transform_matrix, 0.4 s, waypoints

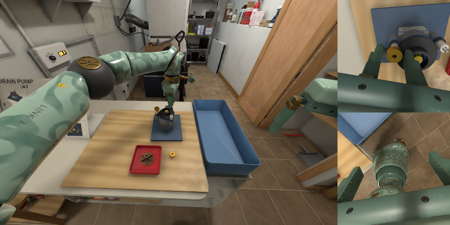R 382 -267 284, 0 0 -100, -32 -95 0, 110. L 642 77 153, 1 1 -100, -99 13 -1, 34. Camera 179 14 491, 75 12 -65, 16 -99 0
right matrix: 0.947 -0.321 -0.005 0.382 -0.321 -0.947 0.004 -0.267 -0.006 -0.002 -1.000 0.284; gripper: 0.110
left matrix: -0.132 -0.991 0.010 0.642 -0.991 0.132 0.011 0.077 -0.012 -0.009 -1.000 0.153; gripper: 0.034

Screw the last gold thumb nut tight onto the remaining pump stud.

right matrix: 0.947 -0.321 -0.004 0.382 -0.321 -0.947 0.004 -0.267 -0.005 -0.002 -1.000 0.285
left matrix: -0.091 -0.996 0.016 0.637 -0.996 0.092 0.013 0.076 -0.014 -0.014 -1.000 0.173
